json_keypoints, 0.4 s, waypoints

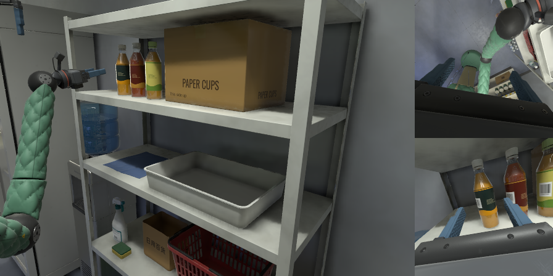R 966 -324 464, 69 -69 20, -71 -71 0, 77. L 730 -120 583, 0 0 -100, 0 -100 0, 110. Camera -179 -658 486, 96 -10 -26, -10 -99 2
{"right": {"points": [883.0, -240.9, 439.6, 1000.3, -289.8, 463.7, 931.6, -358.4, 463.7]}, "left": {"points": [730.3, -119.9, 703.3, 730.2, -184.7, 583.2, 730.1, -54.7, 583.4]}}

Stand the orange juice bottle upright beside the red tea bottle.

{"done": true}
